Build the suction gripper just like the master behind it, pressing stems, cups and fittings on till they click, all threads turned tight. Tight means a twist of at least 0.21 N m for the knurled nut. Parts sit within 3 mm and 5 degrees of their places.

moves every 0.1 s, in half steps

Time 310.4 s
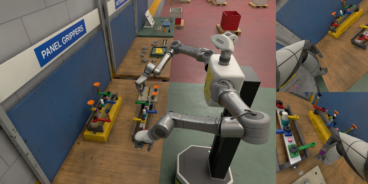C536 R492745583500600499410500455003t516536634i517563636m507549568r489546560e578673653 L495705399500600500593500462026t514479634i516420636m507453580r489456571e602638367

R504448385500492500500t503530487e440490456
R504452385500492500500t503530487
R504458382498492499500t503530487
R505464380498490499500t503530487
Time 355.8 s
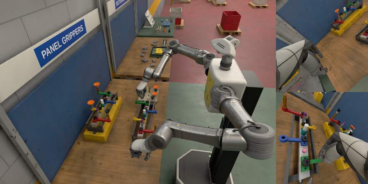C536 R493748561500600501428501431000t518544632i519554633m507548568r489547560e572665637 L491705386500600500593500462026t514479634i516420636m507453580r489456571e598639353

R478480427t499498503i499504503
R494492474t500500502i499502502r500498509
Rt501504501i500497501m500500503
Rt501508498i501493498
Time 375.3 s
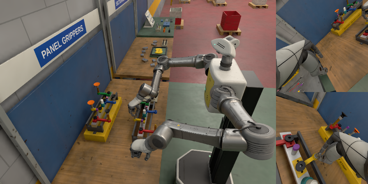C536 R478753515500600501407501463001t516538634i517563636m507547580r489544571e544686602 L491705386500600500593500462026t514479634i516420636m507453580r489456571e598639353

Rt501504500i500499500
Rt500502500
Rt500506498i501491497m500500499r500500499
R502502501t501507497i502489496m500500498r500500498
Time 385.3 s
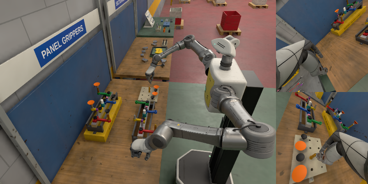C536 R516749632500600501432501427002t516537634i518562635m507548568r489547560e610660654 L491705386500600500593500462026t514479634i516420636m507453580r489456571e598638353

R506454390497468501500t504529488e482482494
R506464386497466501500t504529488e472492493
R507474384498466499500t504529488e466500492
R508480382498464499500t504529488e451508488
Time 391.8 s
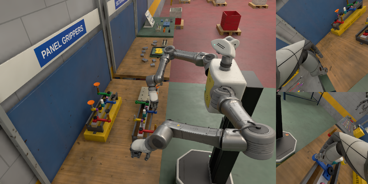C536 R521753534501600501509500400002t516537635i517563636m507547580r489544571e561674628 L491705386500600500593500462026t514479634i516420636m507453580r489456571e598639353

Rt500507498i501491497m500500499r500500499
Rt500507497m500500498r500500498
R503508502t501509498i502491498
R503518502t501508498i501493498m500500498r500500498
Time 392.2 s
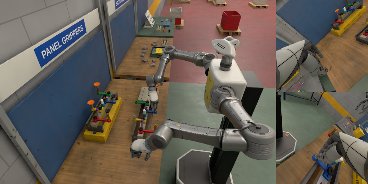C536 R521753534501600500509500400000t516538634i517561635m507547578r489544570e561675628 L491705385500600500593500462026t514479634i516420636m507453580r489456571e598639353

R502526504t501508498
R502534504t501508498i501493498
R502536504t501508498m500500499
R501538505
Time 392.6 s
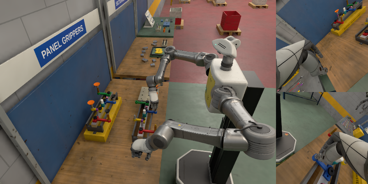C536 R521754534500600500509500400001t516537634i518561636m507547577r489544568e561676627 L492705386500600500593500462026t514479634i516420636m507453580r489456571e598639353

R501528505
R501494503t501509498e498490499
R503478502t500504499i500496499
R503474502t500499500i500499500
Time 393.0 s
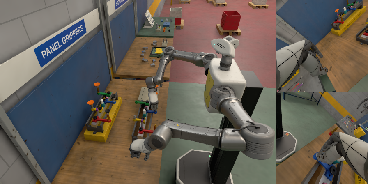C536 R521756534501600501509500400003t516536635i517564637m507547577r489544568e561676627 L491705386500600500593500462026t514479634i516420636m507453580r489456571e598639353

R504480500t500499500i500500499
R503488502t500499500
Rt500499500i500501500
Rt500497500i500503500
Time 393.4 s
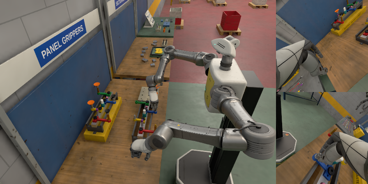C536 R521754534501600501509500400005t516534635i517565636m507547577r489544568e561674628 L491705386500600500593500462026t514479634i516420636m507453580r489456571e598638353

Rt499494500i499507500m500500501r500500501
Ri499507499m500500502r500500502
Rt500497499i499505499m500500502
Rt501503500i500499500m500500502r500500502
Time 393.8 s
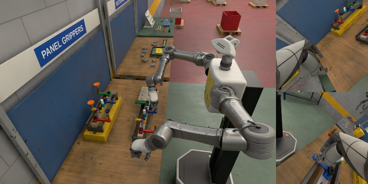C536 R521754534501600501509500400014t515529635i517571635m507547578r489544570e561674628 L491705386500600500593500462026t514479634i516420636m507453580r489456571e598638353

R503488502t500500499i500501500m500500502
R502468504t500499500
R501460519500502500500t500498500
R499466541
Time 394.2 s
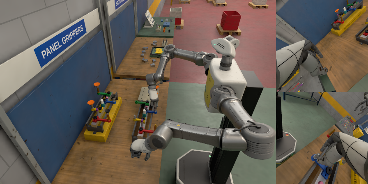C536 R521749536501600501509501400014t515529634i517572636m507547580r489544571e563671629 L491705385500600500593500462026t514479634i516420636m507453580r489456571e598638353

R497480572500504500500
R495490601500510500500e553480544
R494500619500514500500
R492506625500516500500
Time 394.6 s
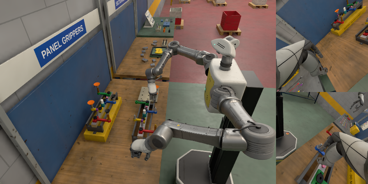C536 R519746554500600500502500400014t515529634i517572636m507547580r489544571e574667638 L491705386500600500593500462026t514479634i516420636m507453580r489456571e598639353

R492512625500518500500
R492514625500520500500e557492533
R492518625502522501500
R492518622502522501500
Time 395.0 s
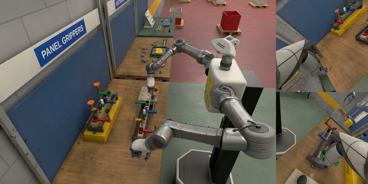C536 R517749581500600500488500401014t515529634i517572636m507547580r489544571e587666646 L491705386500600500593500462026t514479634i516420636m507453580r489456571e598639353

R493520623500520500500
R492520625500520500500
R492522625502520501500e526504511
R494522619502516501500
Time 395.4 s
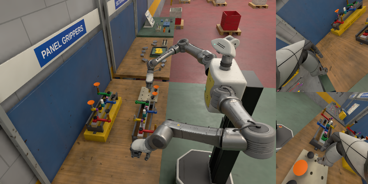C536 R515754606500600499474499404014t515529634i517572636m507547580r489544571e596668650 L491705386500600500593500462026t514479634i516420636m507453580r489456571e598638353

R494520610502512501500
R494520594502508501500
R495516576
R497510558
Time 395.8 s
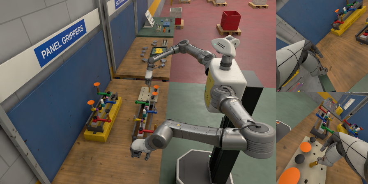C536 R514758627499600500468500405014t515529634i517572635m507547580r489544571e598671650 L491705386500600500593500462026t514479634i516420636m507453580r489456571e598638353

R501506535
R501502514
hold
hold
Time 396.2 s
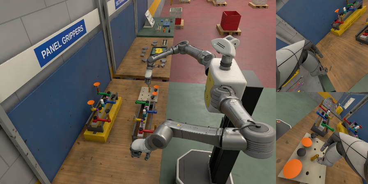C536 R513759632499600500468500405014t515529634i517572635m507547580r489544571e597673650 L491705386500600500593500462026t514479634i516420636m507453580r489456571e598638353

hold
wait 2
R501498498
hold
hold
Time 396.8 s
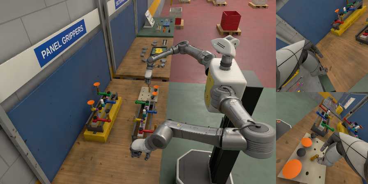C536 R513759631499600500468500405014t515529634i517572636m507547580r489544571e597672650 L491705386500600500593500462026t514479634i516420636m507453580r489456571e598638353

R503502499
R501520498498502499500e487512495
R501540498e482522492
R500548500e480530491
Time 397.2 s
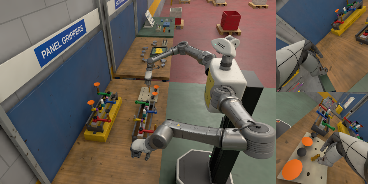C536 R513763631500600500467500406014t515529634i517572635m507547580r489544571e595675649 L491705386500600500593500462026t514479634i516420636m507453580r489456571e598638353

R502542501e486528492
R503524499e485516494
R503506499e495506497
hold
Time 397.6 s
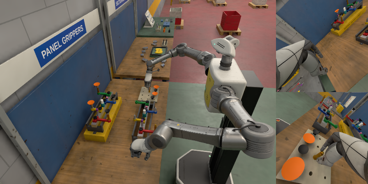C536 R513769631500600500467500406014t515529634i517572635m507547580r489544571e594678648 L491705386500600500593500462026t514479634i516420636m507453580r489456571e598638353

Rt500502500i499498500
Rt501506500i500495500
Ri500495500
Rt501505500i501494500
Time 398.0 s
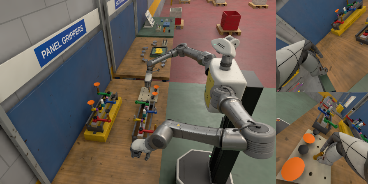C536 R513769631500600500467500406008t516533634i517568636m507547580r489544571e594678649 L491705386500600500593500462026t514479634i516420636m507453580r489456571e598639353

Rt501504500i501495500
Rt501504500i501495500
Rt500501500i500498500
Rt501511496i501488496m500500499r500500499
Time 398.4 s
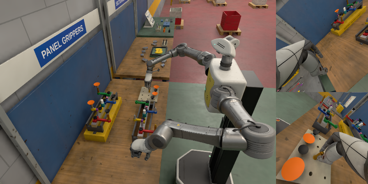C536 R513769631500600500467500406004t516535635i517565636m507547580r489544571e594678649 L491705386500600500593500462026t514479634i516420636m507453580r489456571e598639353

Rt502523491i503478490m500500496r500500497
Rt504531486i506470485
Rt503530487m500500496r500500497
Rt503530487m500500497r500500497
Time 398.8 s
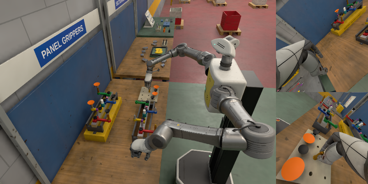C536 R513769631500600500467500406001t516537634i517563635m507547576r489544568e594678649 L491705386500600500593500462026t514479634i516420636m507453580r489456571e598639353

Rt503529487m500500497r500500497
Rt503529487m500500497r500500497
Rt503529487m500500497r500501497
R503496499t503529487m500500497r500501497
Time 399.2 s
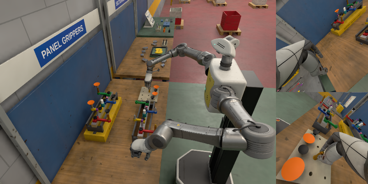C536 R513769631500600500467500406001t516537634i517563635m507548573r489544564e594678649 L491705386500600500593500462026t514479634i516420636m507453580r489456571e598639353

R503484499t503529487m500500497r500501497
R502470501t503529488m500500497
R502466501t503529488m500501497r500501498
R503468499t503529487
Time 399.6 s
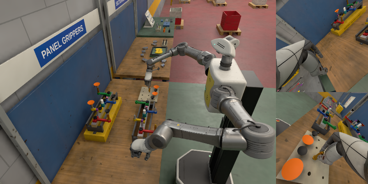C536 R513765631500600500467500406001t516537634i517563635m507548569r489545561e595675649 L491705386500600500593500462026t514479634i516420636m507453580r489456571e598639353

R503480499t503529487r500501499
Rt503529487
Rt503529487
Rt503529488
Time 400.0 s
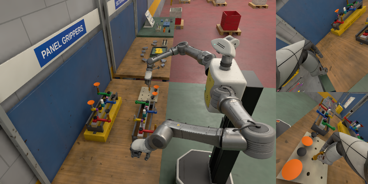C536 R513763631500600500467500406002t516537634i517563635m507549568r489546560e596674650 L491705386500600500593500462026t514479634i516420636m507453580r489456571e598639353

R501494498t503529488
R498480492t503529488
R492462482t503529488
R480448458t503529487e484474495
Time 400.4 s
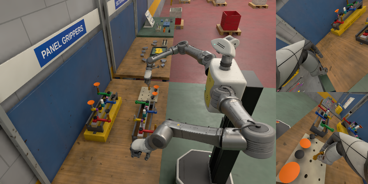C536 R511758628500600500467500406002t516537634i517562635m507549568r489546560e596673650 L491705386500600500593500462026t514479634i516420636m507453580r489456571e598639353

R468442435t503529487e471472490
R459446414498500499500t503529487e462480485
R454450404t503529488e457490482
R450454402497500501500t503529488e449488477
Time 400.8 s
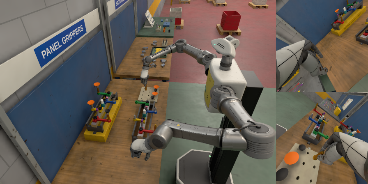C536 R502747610500600499467499406002t516537634i517563635m507549568r489546560e590668647 L491705386500600500593500462026t514479634i516420636m507453580r489456571e598639353

R450460399t503529488
R449464397t503529488
R449470397496502502500t503529488
R449478397t503529487e434500458
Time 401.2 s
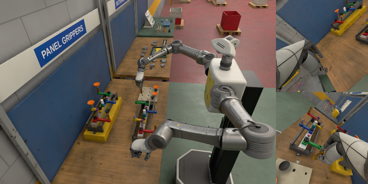C536 R491741589500600497466497406002t516537634i517563635m507549568r489546560e578666641 L491705386500600500593500462026t514479634i516420636m507453580r489456571e598638353

R452484403t503529487e434496455
R458494416t502529487
R467506430t502529488
R479518453t502529488
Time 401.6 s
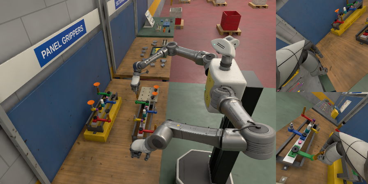C536 R482741572500600497466497406002t516537634i517563635m507549568r489546560e566667632 L491705385500600500593500462026t514479634i516420636m507453580r489456571e598639353

R489522475t502529488
R498516492t502529488
Rt502529488
Rt502529488
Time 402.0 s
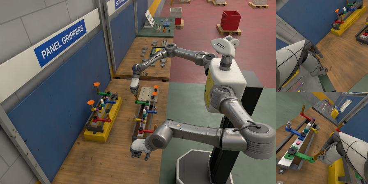C536 R481744570500600497466497406002t516537634i517562635m507549568r489546560e564669630 L491705386500600500593500462026t514479634i516420636m507453580r489456571e598639353

R503498502t502529488
Rt502529487
Rt502529488
R503498502t502529488
Rt502529488
Rt502529488
Rt502529488
R503498502t502529488
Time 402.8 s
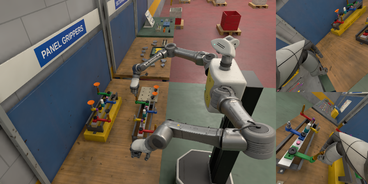C536 R481744570499600497466497406002t516537634i517562635m507549568r489546560e564669630 L491705386500600500593500462026t514479634i516420636m507453580r489456571e598639353

Rt502529488
R502500504t502529488
R502502504t502529488
R501506503t502529488
R502508501t502529488
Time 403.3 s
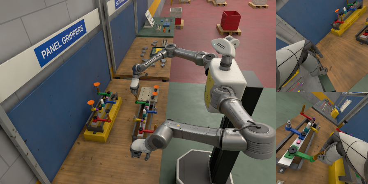C536 R481745570499600497466497406002t516537634i517562635m507549568r489546560e564670630 L491705386500600500593500462026t514479634i516420636m507453580r489456571e598639353

R502510501t502529488
R503510502t502529488
R503508502t502529488
R503508502t502529488
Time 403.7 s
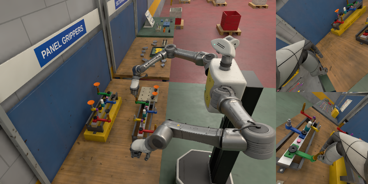C536 R481748570499600497466497406002t516537634i517562635m507549568r489546560e563672630 L491705386500600500593500462026t514479634i516420636m507453580r489456571e598639353

R503508502t502529488
R503508502t502529488
Rt502529488
Rt502529488
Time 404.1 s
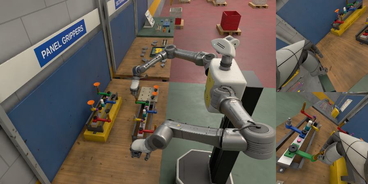C536 R481749570499600497466497406002t516537634i517562635m507549568r489546560e563673630 L491705386500600500593500462026t514479634i516420636m507453580r489456571e598639353

Rt502529488
Rt502529488
R502500501t500518494i503482493
Rt500503499i500497499
Rt500499500i500501500
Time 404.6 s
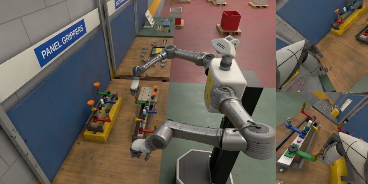C536 R481749570499600497466497406004t516536634i517564635m507549568r489546560e563673630 L491705386500600500593500462026t514479634i516420636m507453580r489456571e598639353

hold
Ri500501500
R503500502t500499500
Rt499496500i499503500
Rt499494500i499506500m500501503r500498504
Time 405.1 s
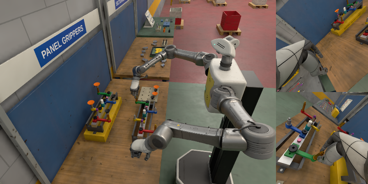C536 R481749570499600497466497406008t516533634i517566635m507549568r489546560e563673630 L491705386500600500593500462026t514479634i516420636m507453580r489456571e598639353

Rm500499507r500499506
Rt500498500m500499505r500499507
R502492501502500501500i500501500m499498507r500499506
R502478501504500500500m499501504r500499505
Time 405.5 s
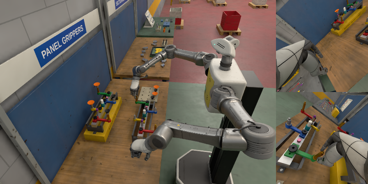C536 R481749570499600498466498406013t515530634i516572636m507547576r489544569e563672630 L491705386500600500593500462026t514479634i516420636m507453580r489456571e598639353

R503472499505500499500e491472492
R503480499m500500502e492482493 Le493500500
Rm500499503
R503500502
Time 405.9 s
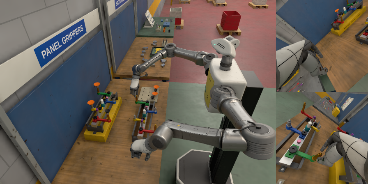C536 R481746570500600500466500406013t515530634i516572636m507547579r489544571e563669629 L491705385500600500593500462026t514479634i516420636m507453580r489456571e598639353

Rt500502500i500497500
Rt500504500i500494500
hold
Rt501504500i501494500
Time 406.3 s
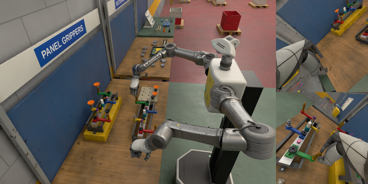C536 R481746570500600500466500406007t516533634i517566636m507547580r489544571e563669629 L491705386500600500593500462026t514479634i516420636m507453580r489456571e598639353

Rt501503500i501494500
Rt501503500i501494500
Rt500503501i500494500
Rt501504500i500499499
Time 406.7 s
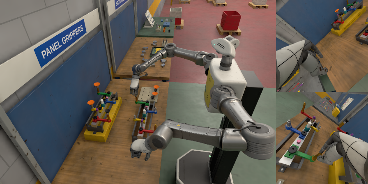C536 R481745570500600500466500406002t516536635i517561636m507547580r489544571e563669629 L491705385500600500593500462026t514479634i516420636m507453580r489456571e598639353

Rt500507498i501491497m500500499
Rt500506498m500500498r500500499
R503504502t501507498i502489498r500500498
R503512502t500508498i501491498m500500498
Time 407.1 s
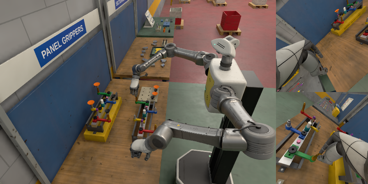C536 R481745570500600500466500406000t516537634i518559636m507547578r489544569e563669629 L491705385500600500593500462026t514479634i516420636m507453580r489456571e598639353

R503522502t500508498r500500498
R504530505t500508497
R504536505
R505538507
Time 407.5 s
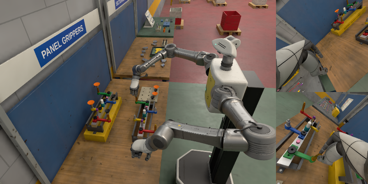C536 R480746569499600500466499406001t516535634i518558636m507547577r489544568e562670629 L492705385500600500593500462026t514479634i516420636m507453580r489456571e598639353

R505536507
R505524507
R505514507t501505499i501495498
R505506507t500501500i500499500
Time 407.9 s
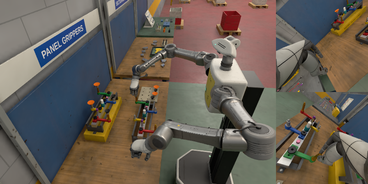C536 R480746569500600500466500406001t516536634i517559636m507547577r489544568e562670629 L491705385500600500593500462026t514479634i516420636m507453580r489456571e598639353

R505500507t500499500i500501500
hold
R506502506t500498500
Rt500498500i500500499
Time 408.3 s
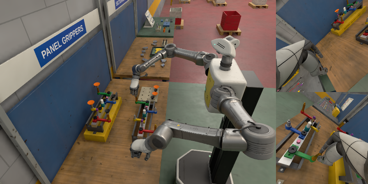C536 R481746570500600500466500406004t516534634i517561636m507547577r489544568e563670629 L491705386500600500593500462026t514479634i516420636m507453580r489456571e598639353

Rt499496500i499503499
Rt499492500i499510498m500500501r500500501
Rt499494500i499512498m500500502r500500502
Ri499512499m500500502r500500503
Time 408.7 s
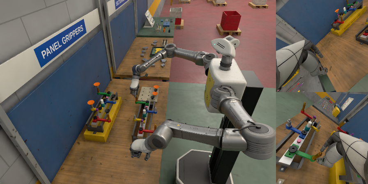C536 R481746570500600500466500406015t515527634i516571634m507547579r489544569e563670629 L491705386500600500593500462026t514479634i516420636m507453580r489456571e598639353

R503494499t500498501i500505501m500500502
R504476500t499495500i500504501
R508460507t499492500i500505501e502474504
R519462523500504500500t499490500i500508500
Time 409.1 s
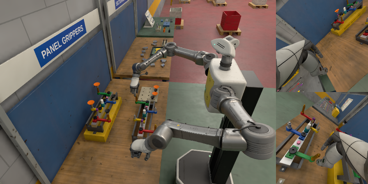C536 R481741571500600500466500406025t514521634i516578635m507547580r489544571e564667630 L491705386500600500593500462026t514479634i516420636m507453580r489456571e598639353

R536474542500508500500t499493500
R557492565500518500500t500497500
R569506584500526500500t500501500
R576520592500536500500e588480555
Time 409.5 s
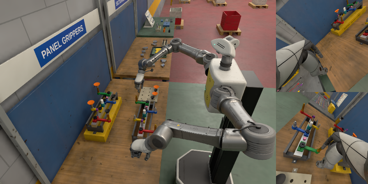C536 R493741585500600500452500412032t513517634i516584635m507547580r489544571e576662640 L491705386500600500593500462026t514479634i516420636m507453580r489456571e598639353

R576528592500542500500e594474550
R576532588500544500500
R575536587500546500500
R575538587500546500500
